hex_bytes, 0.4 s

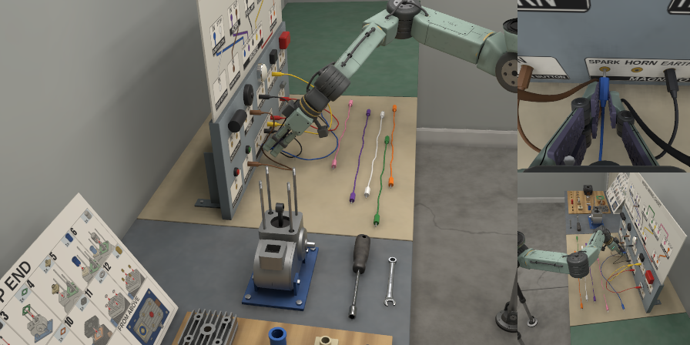R -22 758 1393, -64 75 14, 22 0 98, 12. Base. Camera 812, -4 52 86, 100 8 0

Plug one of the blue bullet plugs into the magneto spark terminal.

81C7FA7E88048637F7FFF800800800
